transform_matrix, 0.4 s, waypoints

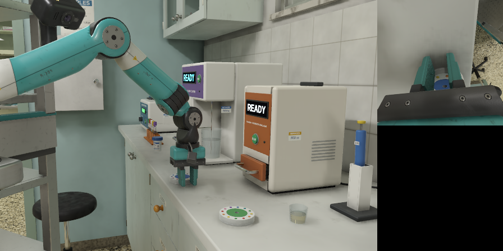R 501 371 19, 0 0 -100, -71 -70 0, 24. Camera 936 -474 318, -45 88 -14, 89 46 0
matrix: 0.701 -0.713 0.003 0.501 -0.713 -0.701 -0.002 0.371 0.003 -0.001 -1.000 0.019; gripper: 0.024

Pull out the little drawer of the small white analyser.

matrix: 0.700 -0.712 0.049 0.506 -0.714 -0.699 0.044 0.369 0.003 -0.065 -0.998 0.041
